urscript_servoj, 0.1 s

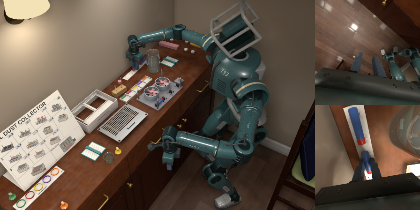R joints 69 66 -72 66 -97 86 -45, 484 -532 18, 0 0 -100, -69 72 0, 18. L joints 86 62 -81 93 88 -95 5, 481 355 107, 0 0 -100, -45 -89 0, 29. Torso joints 376. Base. Camera 705 1220 1359, -14 -70 -70, -97 23 -4
servoj([1.2118, 1.1553, -1.2594, 1.1484, -1.6918, 1.4968, -0.7903]) # right
rq_move(213) # right
servoj([1.5004, 1.0760, -1.4147, 1.6231, 1.5434, -1.6629, 0.0792]) # left
rq_move(188) # left
set_torso([0.376])
set_base([0.000, 0.000, 0.0000])

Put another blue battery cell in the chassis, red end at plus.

rq_move(255) # right
set_base([0.000, 0.000, -0.0003])
